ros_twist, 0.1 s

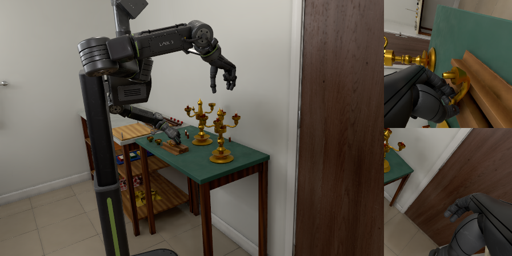R 303 -454 521, 0 0 -100, 94 34 0, 55, tips 13 5 105, 20 73 106, 5 73 105, -8 34 55, -17 33 50. L 342 399 47, 53 16 -83, -30 95 0, 6, tips 13 -29 105, 21 -47 106, 6 -49 105, -8 -33 51, -18 -33 46. Base. Camera -82 -1378 695, 27 92 -29, 95 -30 -6

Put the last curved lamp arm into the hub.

right_twist: {linear: {x: 0.004, y: 0.004, z: 0.000}, angular: {x: 0.00, y: 0.00, z: 0.00}}
right_gripper: {position: 0.055}
right_thumb: {thumb_x: 0.000, thumb_y: 0.000, thumb_z: 0.000}
right_index: {index_x: 0.000, index_y: 0.000, index_z: 0.000}
right_middle: {middle_x: 0.000, middle_y: 0.000, middle_z: 0.000}
right_ring: {ring_x: 0.000, ring_y: 0.000, ring_z: 0.000}
right_little: {little_x: 0.000, little_y: 0.000, little_z: 0.000}
left_twist: {linear: {x: 0.003, y: 0.004, z: 0.084}, angular: {x: 0.00, y: 0.00, z: 0.00}}
left_gripper: {position: 0.000}
left_thumb: {thumb_x: 0.000, thumb_y: 0.000, thumb_z: 0.000}
left_index: {index_x: 0.000, index_y: 0.000, index_z: 0.000}
left_middle: {middle_x: 0.000, middle_y: 0.000, middle_z: 0.000}
left_ring: {ring_x: 0.000, ring_y: 0.000, ring_z: 0.000}
left_little: {little_x: -0.001, little_y: -0.005, little_z: -0.010}
cmd_vel: {linear: {x: 0.000, y: 0.000}, angular: {z: 0.00}}
